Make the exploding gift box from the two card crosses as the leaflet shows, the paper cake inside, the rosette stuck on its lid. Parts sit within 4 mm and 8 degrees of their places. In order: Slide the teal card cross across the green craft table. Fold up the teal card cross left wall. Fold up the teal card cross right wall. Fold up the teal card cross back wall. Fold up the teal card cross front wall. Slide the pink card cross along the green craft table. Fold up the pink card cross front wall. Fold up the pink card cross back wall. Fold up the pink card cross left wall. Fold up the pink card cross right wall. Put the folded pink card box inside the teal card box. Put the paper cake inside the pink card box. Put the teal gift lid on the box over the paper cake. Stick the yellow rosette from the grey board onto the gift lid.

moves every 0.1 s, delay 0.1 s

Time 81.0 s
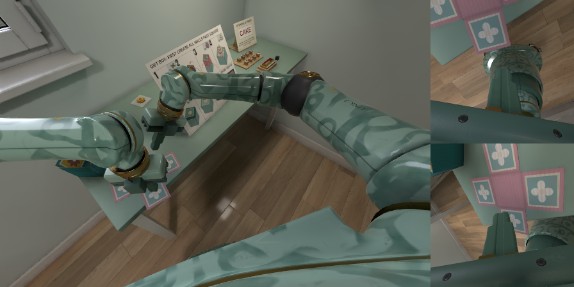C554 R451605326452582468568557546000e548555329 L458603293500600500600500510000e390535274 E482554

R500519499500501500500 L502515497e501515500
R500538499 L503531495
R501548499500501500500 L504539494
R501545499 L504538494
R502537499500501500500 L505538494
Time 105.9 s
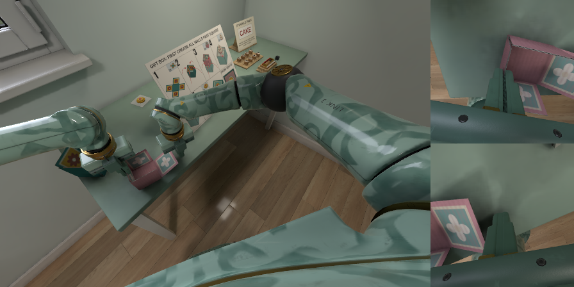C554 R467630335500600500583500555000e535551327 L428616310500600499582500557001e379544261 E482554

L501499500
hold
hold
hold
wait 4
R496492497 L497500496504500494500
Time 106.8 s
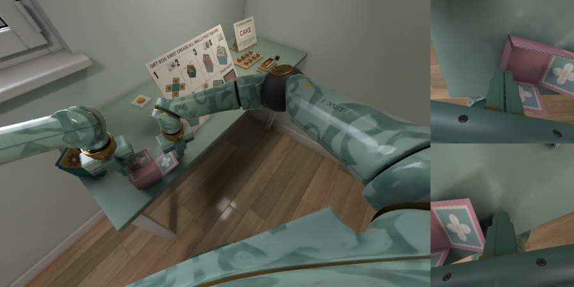C554 R467630335500600500583500555000e535551327 L428616310500600499582500557000e379544261 E482554

R491485494 L494501494508500488500
R488488492 L491502492510500486500
R489495492 L492502493510500486500
R490492493 L493502495509500487500
R490485493499500501500 L494502496508500488500
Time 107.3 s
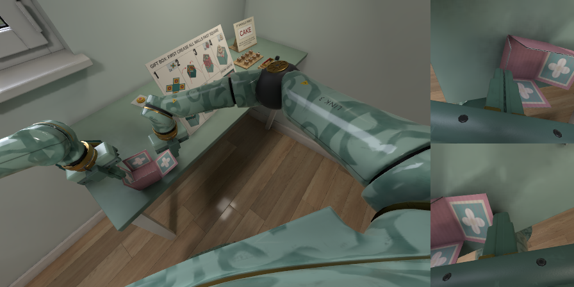C554 R462625332500600500583500555000e531548327 L425617307522596515580473554001e370548243 E482554

R487482491496500505500 L497502498505500493500
R484485489494500509500 L499501499502500497500
R479489486494500509500
R473494482496500506500
R470499480501500499500
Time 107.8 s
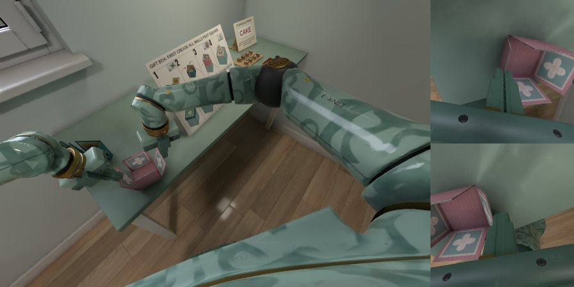C554 R451618324489599492583513555000e529548326 L423617307528594519578466553000e369549238 E482554

R471505481505500493500
R476513484506500492500
R481519487505500494500
R488523491503500497500 L501500500
R493523495
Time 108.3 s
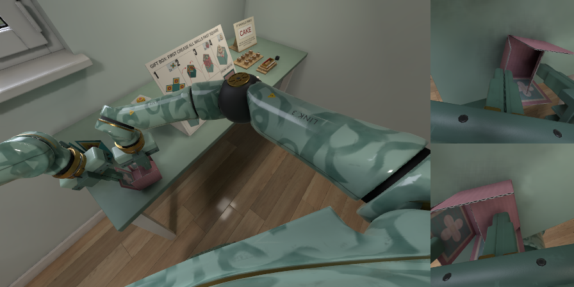C554 R441626318500600500583500555000e510550315 L424617307528594519578466553000e369549238 E482554

R497517498
R500511500
R501507501
R501506500
R500504499
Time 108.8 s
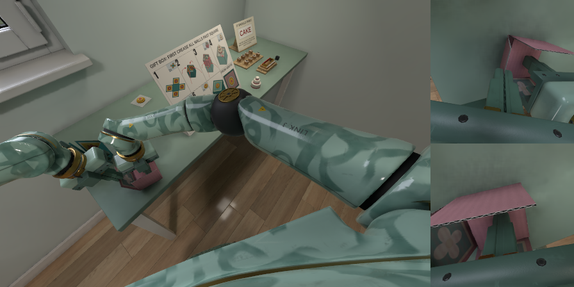C554 R440632318500600500583500555000e509554313 L424617307528594519578466553000e369549238 E482554

hold
hold
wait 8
R502492500
R505482501
R509475505 L500500500
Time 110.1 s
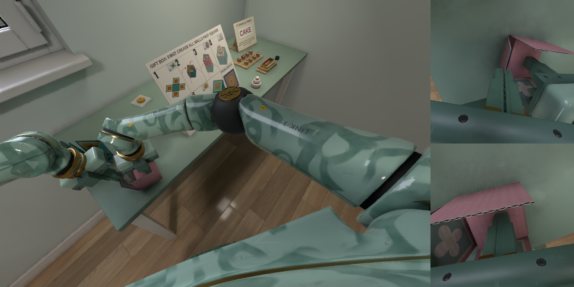C554 R441628318499600500583500555000e510551314 L424617307529594519578466553000e369549238 E482554

R514475509e517486515 L501500500499500501500
R519477513e520487516 L503499502496500506500
R521479513e522487516 L507497504493500511500
R515476509 L508497505491500514500
R509473505 L507498505491500513500
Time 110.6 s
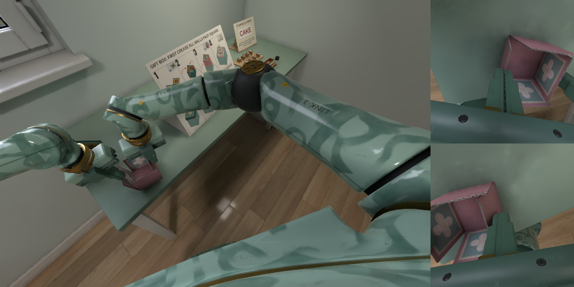C554 R449616323499600500583501555000e520544322 L426616308516598511581481555000e372547248 E482554

R515471509500500499500 L504499503495500508500
R524473515 L502499501498500503500
R519483512
R508494504
hold
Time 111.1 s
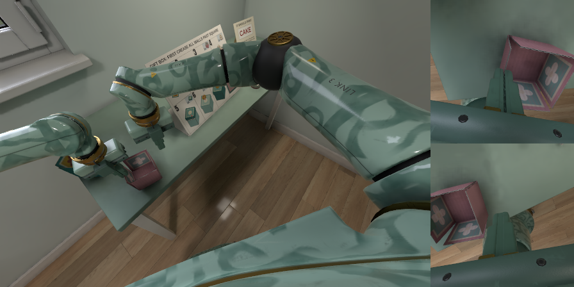C554 R456606328500600500583500555000e528536327 L427616309509599506582489556000e375546254 E482554

hold
L500495499
L501489499
L500480499
L498474500500502501500
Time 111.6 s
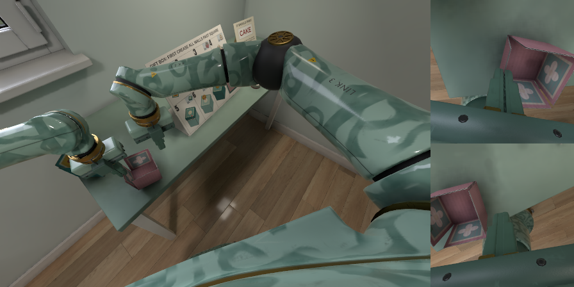C554 R457606328500600500583500555000e528536326 L427612309509599506582489556000e374544253 E482554

L490472503500508501500
L481473506500515500500
R500499500 L475474507500519500500
L473474507500519501500
L474474507499519501500
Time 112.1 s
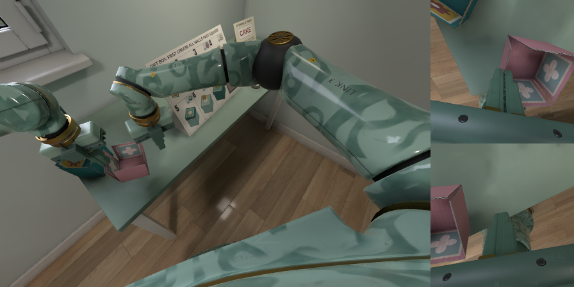C554 R457606328500600500583500555000e528536327 L417598312509599504594490534000e372537250 E482554

L475473508499519501500
L474473508500519501500
L476476507500518501500
L485485504500511501500
L495494501
